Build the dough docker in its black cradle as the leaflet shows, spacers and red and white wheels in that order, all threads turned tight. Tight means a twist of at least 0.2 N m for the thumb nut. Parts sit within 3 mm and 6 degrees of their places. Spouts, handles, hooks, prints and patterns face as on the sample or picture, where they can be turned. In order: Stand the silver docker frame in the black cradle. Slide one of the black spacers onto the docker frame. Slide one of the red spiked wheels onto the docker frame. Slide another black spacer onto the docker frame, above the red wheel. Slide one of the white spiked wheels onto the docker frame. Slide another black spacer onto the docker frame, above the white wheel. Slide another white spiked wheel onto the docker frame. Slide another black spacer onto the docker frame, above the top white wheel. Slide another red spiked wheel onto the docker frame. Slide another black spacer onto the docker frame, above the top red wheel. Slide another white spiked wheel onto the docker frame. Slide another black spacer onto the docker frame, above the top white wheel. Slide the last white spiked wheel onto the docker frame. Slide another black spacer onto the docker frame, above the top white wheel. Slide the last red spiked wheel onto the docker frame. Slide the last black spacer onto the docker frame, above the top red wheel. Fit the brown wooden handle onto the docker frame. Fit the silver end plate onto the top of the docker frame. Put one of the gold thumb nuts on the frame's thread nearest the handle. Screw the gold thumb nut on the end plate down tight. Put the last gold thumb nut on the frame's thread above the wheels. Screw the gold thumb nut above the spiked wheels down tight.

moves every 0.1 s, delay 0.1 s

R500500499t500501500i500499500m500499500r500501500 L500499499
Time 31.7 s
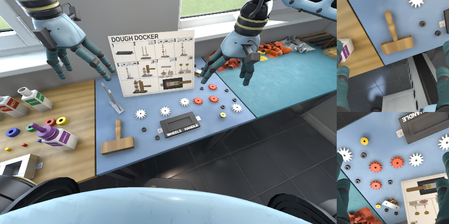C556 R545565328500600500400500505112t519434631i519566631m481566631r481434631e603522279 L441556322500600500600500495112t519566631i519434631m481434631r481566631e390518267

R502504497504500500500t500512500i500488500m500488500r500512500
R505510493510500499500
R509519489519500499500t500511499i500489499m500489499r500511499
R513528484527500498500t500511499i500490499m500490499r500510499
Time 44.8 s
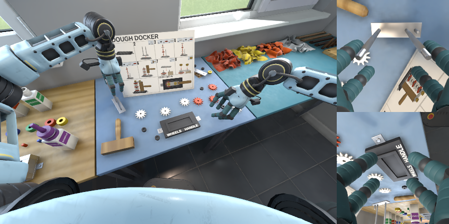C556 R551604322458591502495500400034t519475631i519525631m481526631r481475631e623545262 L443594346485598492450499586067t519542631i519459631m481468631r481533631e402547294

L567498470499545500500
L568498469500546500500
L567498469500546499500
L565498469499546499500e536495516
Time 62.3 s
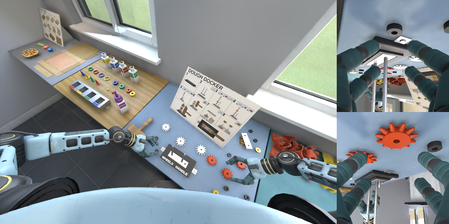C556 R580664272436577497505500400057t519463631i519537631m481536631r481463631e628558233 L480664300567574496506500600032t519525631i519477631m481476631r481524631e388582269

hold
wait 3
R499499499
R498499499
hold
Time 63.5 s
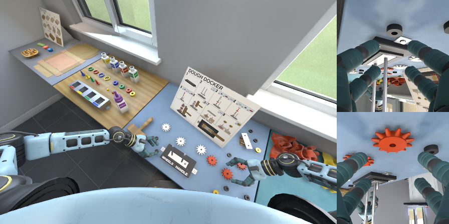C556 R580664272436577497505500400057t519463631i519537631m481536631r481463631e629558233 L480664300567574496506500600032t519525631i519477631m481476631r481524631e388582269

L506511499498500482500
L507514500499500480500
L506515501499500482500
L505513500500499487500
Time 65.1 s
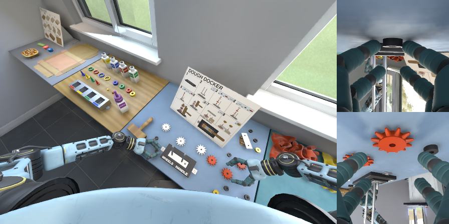C556 R580664272436577497505500400057t519463631i519537631m481536631r481463631e629558234 L484671300586551494506501600022t518517631i519478631m481484631r481516631e393595263

Li500505499m500503499r500497499
Lt500499500r500497499
hold
hold
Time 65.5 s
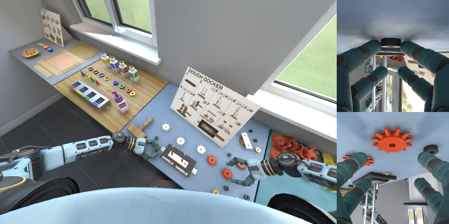C556 R580664272436577497505500400057t519463631i519537631m481536631r481463631e629558234 L484671300586551494506501600020t518516630i519479631m481486630r481514630e393595263

Lm500501500
hold
Li500505499
Lm500501500r500499500
L500499500
L500495500
L501485499501501500500
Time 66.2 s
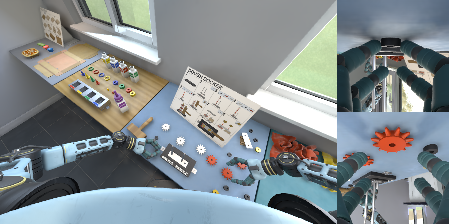C556 R580664272436577497505500400057t519463631i519537631m481536631r481463631e629558234 L484671300586551494506501600019t518516631i519481631m481487630r481513630e393594263

L504473497501502500500t500498499
L509457495501505500500
L515444494500507500500
L521434492500509500500
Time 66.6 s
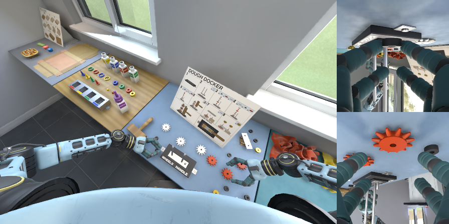C556 R580664272436577497505500400057t519463631i519537631m481536631r481463631e629558233 L486660299585552492510500600018t518516630i519481631m481488630r481512630e389588265

L526429490500511499500
L533430489500513499500
L538435490500513499500
L537449491499512500500
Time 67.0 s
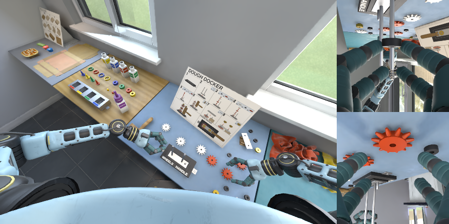C556 R580664272436577497505500400057t519463631i519537631m481536631r481463631e629558233 L496636296583552481523500597018t518516630i519481631m481488630r481512630e389581272

L532464494499509500500
L520480496
L509491497500503499500
L502497498
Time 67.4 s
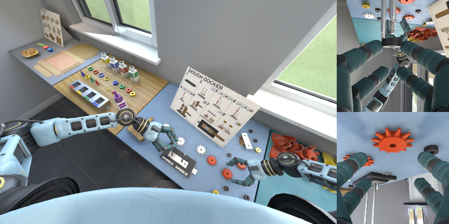C556 R580664272436577497505500400057t519463631i519537631m481536631r481463631e628558233 L506625294581552472532501595018t518516630i519481631m481488630r481512630e393581278

hold
hold
hold
hold
hold
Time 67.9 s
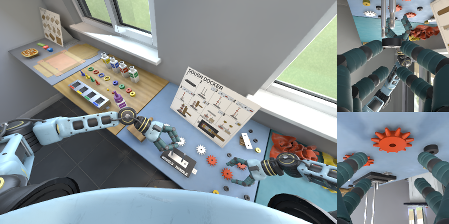C556 R580664272436577497505500400057t519463631i519537631m481536631r481463631e628558233 L506624294581551472533500594018t518516630i519481631m481488630r481512630e393581279

L498500500
hold
hold
hold
L499504499
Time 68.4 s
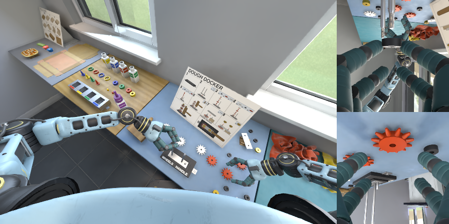C556 R580664272436577497505500400057t519463631i519537631m481536631r481463631e628558233 L506624294581551472533500594018t518516630i519481631m481488630r481512630e393581278

L498508498
L498509498
L498509499
L499508499
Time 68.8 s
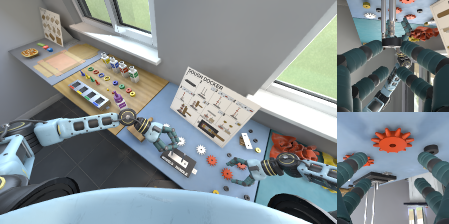C556 R580664272436577497505500400057t519463631i519537631m481536631r481463631e628558233 L506627294581551472533500594018t518516630i519481631m481488630r481512630e393582278

L499508499
hold
hold
hold
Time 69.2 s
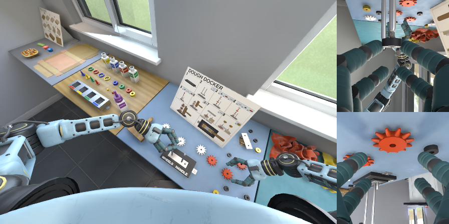C556 R580664272436577497505500400057t519463631i519537631m481536631r481463631e628558233 L506629294581551472533500594018t518516630i519481631m481488630r481512630e394583278

hold
R496503499 L500504499t500497499i500504499m500502499r500498499
R492506499500501500500 L500510499
R489510499 L499521499r500498500
R488513498500502500500 L499531499m500501500
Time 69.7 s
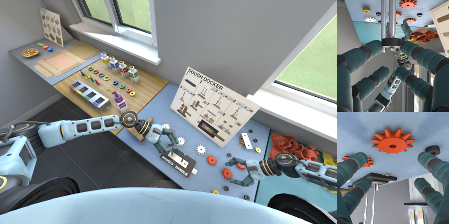C556 R578666272436577497504500400057t519463631i519537631m481536631r481463631e628559236 L506633294581551472533500594018t518516630i519481631m481489629r481511629e395585278

R490514498 L499541499
R492513499e498507512 L499548499
R495510499e498508506 L498551499
R497507499e499506503 L498551499
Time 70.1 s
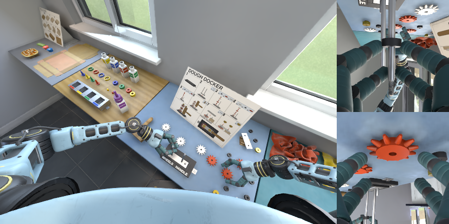C556 R576671272436577498503500400057t519463631i519537631m481536631r481463631e628561240 L506648294581551471533500594018t518516630i519481631m481490629r481510630e399592276

L499548498
L499542499
L499532499i500505499m500501500
L499521499r500499500
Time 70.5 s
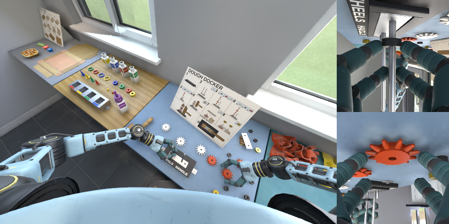C556 R575671272436577498503500400057t518463631i519537631m481536631r481463631e628562240 L506664294581551471533500594018t518516630i519481631m481490629r481510630e405599274

L499511499
Li500504499
Lt500499500i500501500
Lt500501500i500499500m500498500r500502500
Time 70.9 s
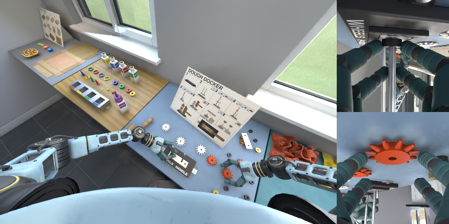C556 R575671272436577498503500400057t518463631i519537631m481536631r481463631e628562240 L506666294581551472533500594018t518516630i519481631m481490629r481510630e406600274

Lt500503500i500496500m500496500r500504500
Lt500505500i500494500m500494500r500506500
Lt500507500i500492500m500490501r500511501
Lt500505500i500491500m500490501r500510501
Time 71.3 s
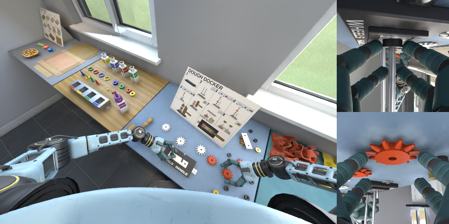C556 R575671272436577498503500400057t518463631i519537631m481536631r481463631e628562240 L506666294581551472533500595026t518521630i519479630m481485630r481516630e406600274

Li500491501
Lt500501501i500492501m500496501
Lm500498501
L499500499i500499502m500498501r500502501
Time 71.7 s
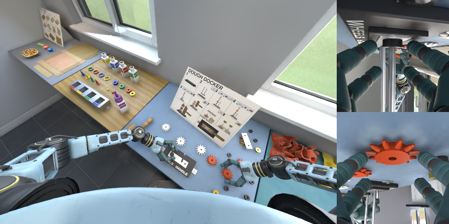C556 R575671272436577498503500400057t518463631i519537631m481536631r481463631e628562240 L506666294581551472533500595035t518524631i519473630m481477631r481522631e406600274

Lt501497499i500504500m500504499r500496499
Lt501496499i500507499m500506499r500495499
hold
Rt500506500i500494500m500494500r500506500 Lt500499500i500504500m500501500r500499500
Rt500512500i500488500m500488500r500512500 Li500501500m500498500r500501500
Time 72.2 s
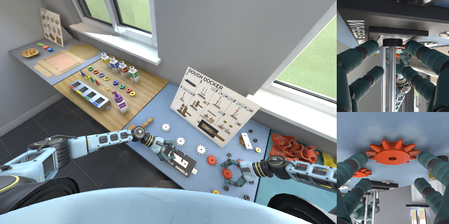C556 R575671272436577498503500400057t518463631i519537631m481536631r481463631e628562240 L506666294581551472533500595027t519521630i519478630m481482630r481519630e406600274

Rt500512500m500488500r500512500 Lt500501500r500502500
Rt500501500i500498500m500498500r500502500 Li500499500m500498500
R500501499t500507498i500488497m500489497r500511497 Lm500498500r500502500
Rt500514496i500478494m500481494r500519494 Li500498501r500502501
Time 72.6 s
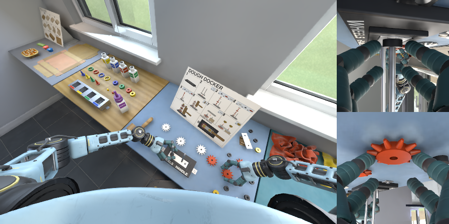C556 R575671272436577498503500400043t518471631i519530631m481527631r481473631e628562240 L506666294581551472533500595026t518522630i519479630m481480630r481520630e406600274

Rt500518495i500473492m500476492r500524492
Rm500484494r500516494
Ri500475492m500493497r500507497
Rm500498499r500502499
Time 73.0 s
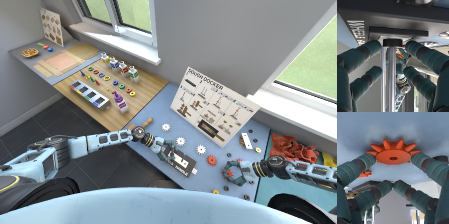C556 R576672272436577498503500400039t518473631i519529631m481507625r481493625e628562240 L506666294581551472533500595027t518522631i519479630m481478630r481522631e406600274

Lt500501501
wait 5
R499500499t500514497i500478494m500501501r500499501
Rt500505499i500489498m500512504r500488504
R500499499t500494500i500503500m500525506r500475506
Rt500490501i500508501m500528505r500473505
Rt501489500i500510500
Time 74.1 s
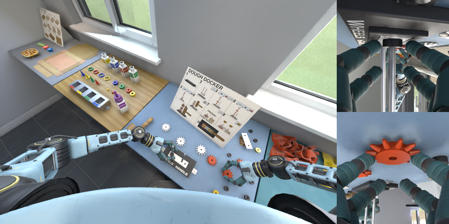C556 R576671272436577498503500400046t518468631i519530631m481526631r481474631e628562240 L506666294581551472533500595027t518522631i519479630m481478630r481522631e406600274

Ri500510500
Rt500498500i500507500
Rt500501500r500498500
hold
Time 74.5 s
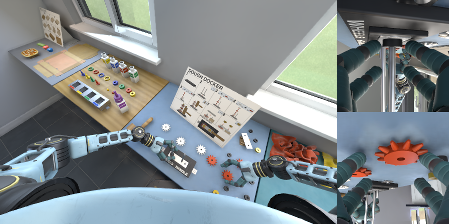C556 R576671272436577498503500400061t519462631i519539631m481537631r481464631e628562240 L506666294581551472533500595027t518522631i519479630m481478630r481522631e406600274

R499499500
R499499499i500500499
Ri500499500
R500500498500499500500
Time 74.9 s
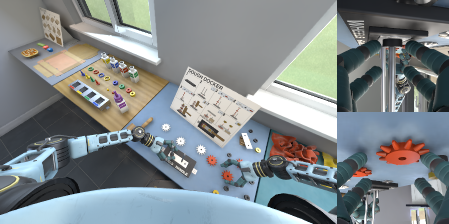C556 R575671272436577498503500400061t519463631i519540631m481537631r481464631e628562240 L506666294581551472533500595027t518522631i519479630m481478630r481522631e406600274

Ri500498500
R500501499t500512500i500489500m500488500r500512500
Ri500488500
Rt500512500i500488500m500488500r500511500
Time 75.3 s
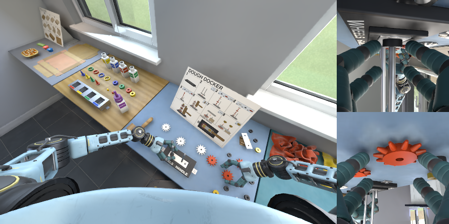C556 R576671271436577497504500400045t519471631i519532631m481529632r481471632e628562240 L506666294581551472533500595027t518522631i519479631m481478630r481522631e406600274

Rt500505500i500495500m500494500
Rt500504500i500495500
hold
Ri500494500
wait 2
Ri500494499
Rt500503499i500497499m500498499r500502499
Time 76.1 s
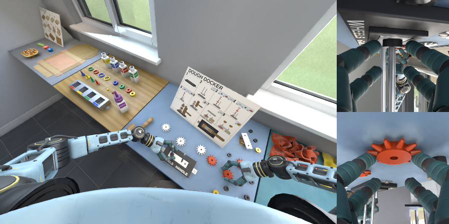C556 R576671271436577497504500400040t518473632i519529632m481524631r481476631e628562240 L506666294581551472533500595027t518522631i519479630m481478630r481522631e406600274

Rt500509498i500488497m500489497r500511497
Rt500514495i500479494m500481493r500519493
Rt500517494i500474491m500478491r500522491
Ri500474492m500485494r500515494
R499500499t500516495i500475492m500494497r500506497
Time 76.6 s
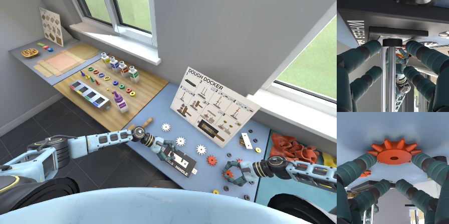C556 R576671271436577497504500400039t518474631i519529631m481506625r481494625e628562240 L506666294581551472533500595027t518522631i519479630m481478630r481522631e406600274

Rt500515496i500477493m500497499r500503499
Rt500514496i500478494m500498500r500502500
Rt500513496i500480494m500499500r500501500
Rt500512497i500481495m500500501r500500501
R499499499t500511498i500483496m500502501r500498501 L498498500
R499496499t500510498i500485496m500502501r500497501 L496493500
R496489500501498500500t500508498i500488497m500505501r500495501 L489484503
R492479502501495500500t500505499i500493499m500509503r500491503 L480475506t500501500m500498501r500501500
